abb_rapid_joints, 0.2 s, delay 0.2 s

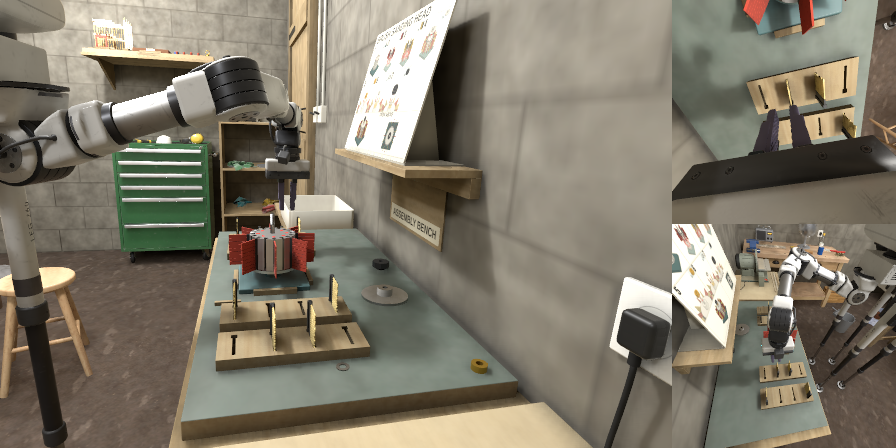R joints 13 108 -97 94 -72 82 165, 682 300 163, -1 0 -100, -100 -7 1, 17. Torso joints 615. Base. Camera 632 -762 377, 17 96 -24, 99 -16 3
MoveAbsJ [13.2,108.5,-97.0,94.5,-71.5,82.3,164.7], vmax, fine, tool0;
g_MoveTo 16.9;
Set_torso [615.4];
Set_base [0.0,0.0,0.0];

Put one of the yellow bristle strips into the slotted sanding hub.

MoveAbsJ [-4.8,103.3,-101.9,71.7,-73.7,83.3,160.6], vmax, fine, tool0;
Set_base [-0.1,0.0,0.0];
